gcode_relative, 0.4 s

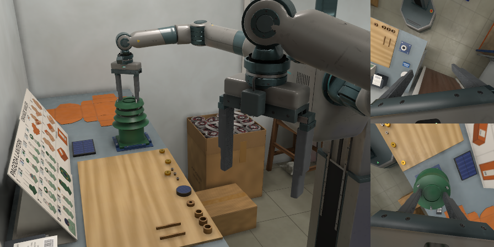R 564 -683 222, 0 0 -100, 85 -53 0, 71. L 478 477 438, 0 0 -100, -54 84 0, 128. Base. Camera 748 1001 770, -24 -90 -38, -96 27 -2

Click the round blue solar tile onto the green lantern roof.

T1 G91 G1 X-9.7 Y41.5 Z35.5
